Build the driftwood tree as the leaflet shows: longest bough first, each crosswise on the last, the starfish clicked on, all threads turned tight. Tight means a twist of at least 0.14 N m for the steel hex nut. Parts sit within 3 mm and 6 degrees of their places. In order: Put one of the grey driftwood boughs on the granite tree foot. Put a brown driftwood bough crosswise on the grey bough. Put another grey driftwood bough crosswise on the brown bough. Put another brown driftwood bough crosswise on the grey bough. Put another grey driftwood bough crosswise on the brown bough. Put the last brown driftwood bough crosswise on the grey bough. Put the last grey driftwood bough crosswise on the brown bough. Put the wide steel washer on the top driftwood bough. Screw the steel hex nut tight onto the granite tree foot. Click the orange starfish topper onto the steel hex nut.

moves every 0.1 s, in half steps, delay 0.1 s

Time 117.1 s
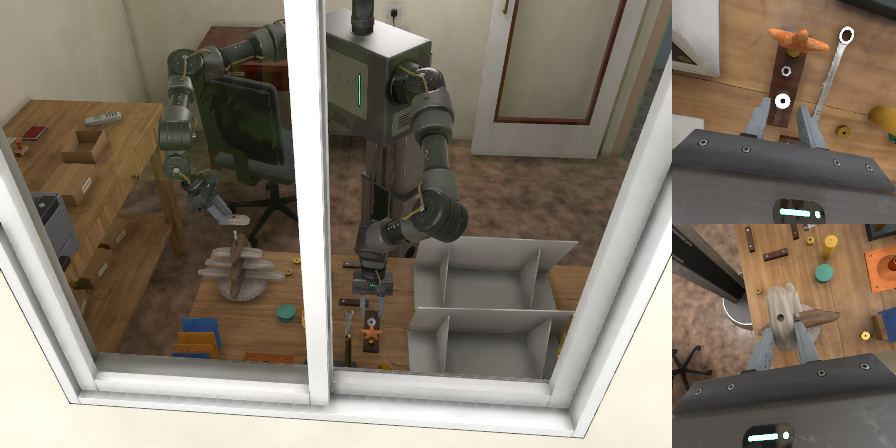C539 R421767581553585496493500400030e393682642 L524818534498598479400500508038e559710511

hold
R500500498
R501500494
R501502490
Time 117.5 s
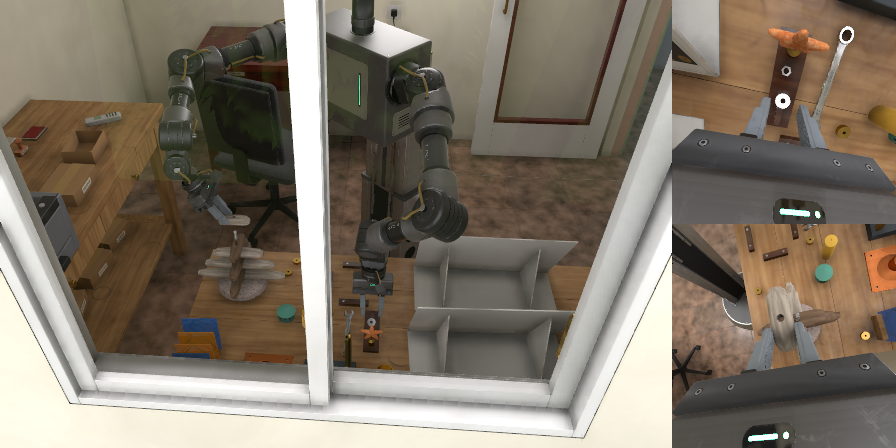C539 R421767580553585496493500400030e393682642 L524818534498598479400500508038e559710511

R501502488
R501502488
R501500488
R503502488
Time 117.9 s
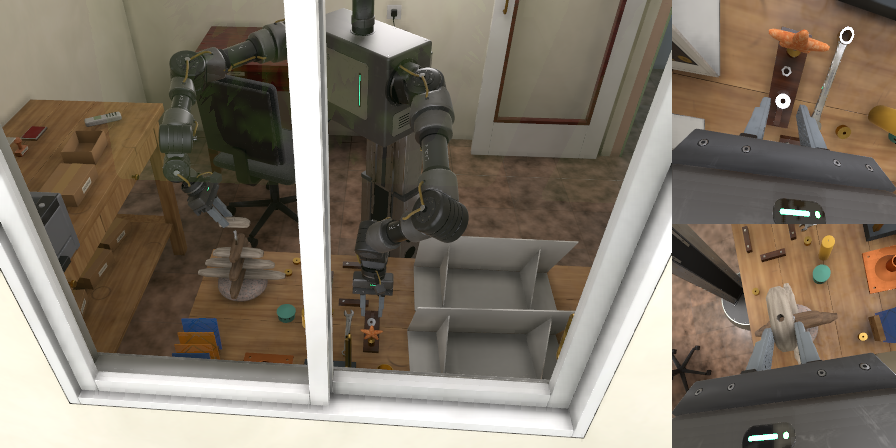C539 R422768578553585496493500400030e395682639 L524818534498598479400500508038e559710511

R501502488
R501502488
R501502490
R501506492
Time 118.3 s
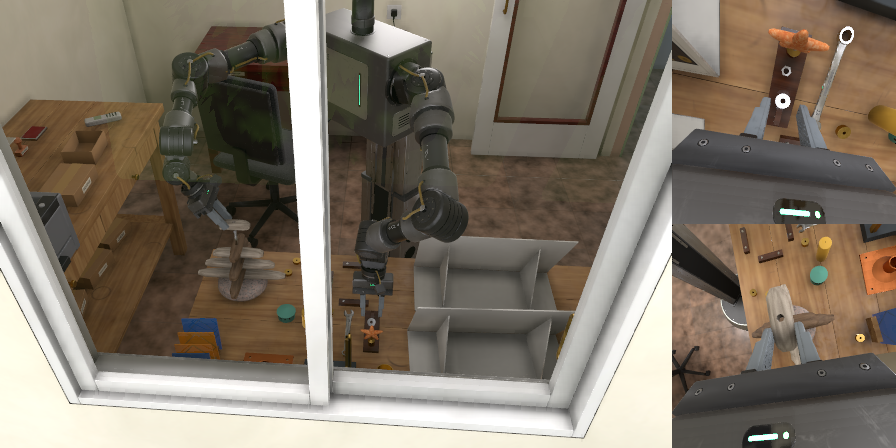C539 R422768575553585496493500400030e397683637 L524818534498598479400500508038e559710511

R500510496
R500512498
R500512500
R500508500
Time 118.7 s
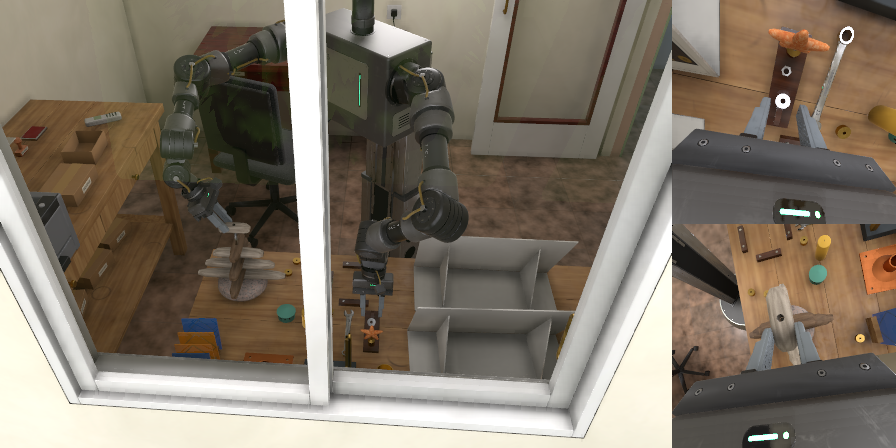C539 R422770575553585496493500400030e398684635 L524818534498598479400500508038e559710511

hold
hold
hold
R502520502
R500540502
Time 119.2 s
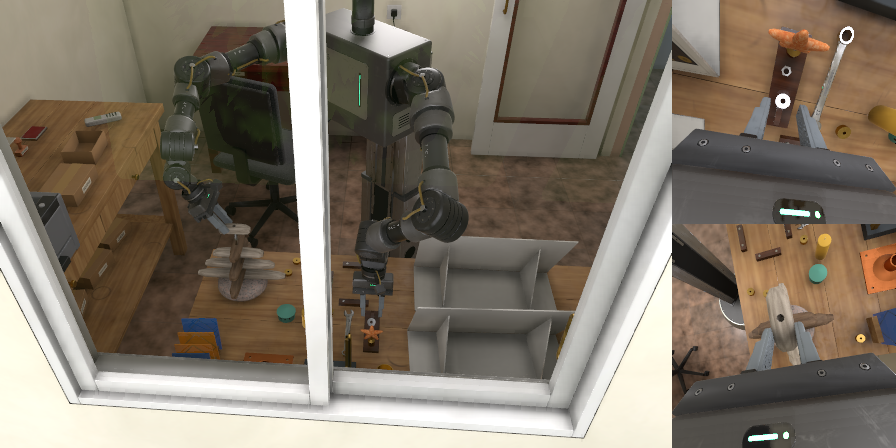C539 R422771575553585496493500400030e398684635 L524818534498598479400500508038e559710511

R500552500e511526487
R500546500e511520489
R500534500
R500524502
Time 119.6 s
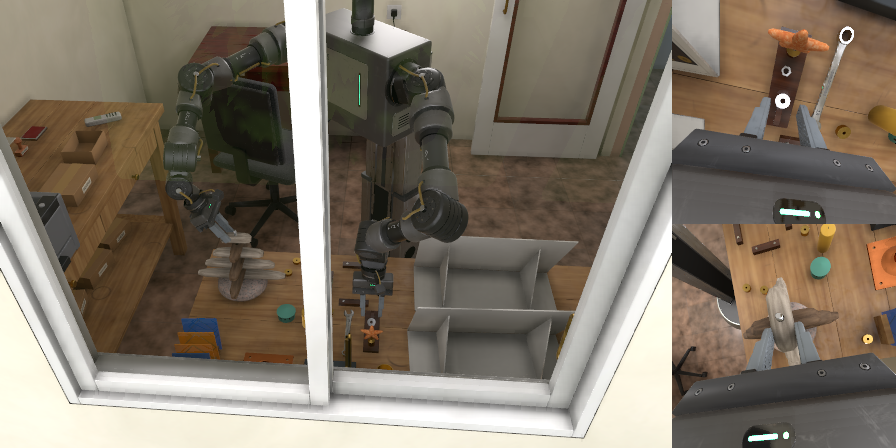C539 R422781575553585496493500400030e401690633 L524818534498598479400500508038e559710511

R500512502
hold
hold
R500500500
